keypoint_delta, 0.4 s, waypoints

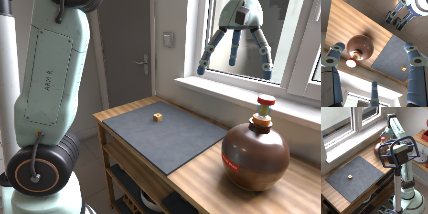R 179 105 464, 1 100 0, -65 0 76, 142, tips 0 -82 146, 71 41 147, -70 41 147. Base. Camera 497, 0 42 91, 100 0 0

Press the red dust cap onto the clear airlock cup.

R491500497498501500498501500t500499500i500500500m500500500 B500500500
